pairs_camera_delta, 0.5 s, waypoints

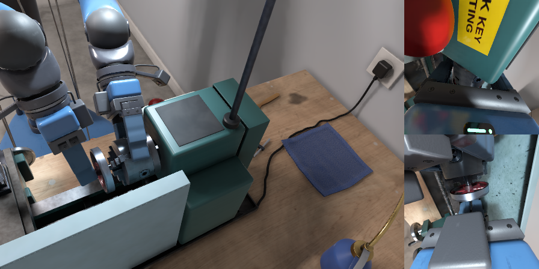R -191 64 535, 24 83 50, 51 33 -79, 9. L -120 35 573, 21 98 -1, 41 -10 -91, 81. Camera 682, 14 -62 -78

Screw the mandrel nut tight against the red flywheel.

R: position x=+0 y=+1 z=+1 rotation rx=-10.5 ry=+3.3 rz=-2.3 grip=+13 | L: position x=+0 y=+0 z=+0 grip=-10
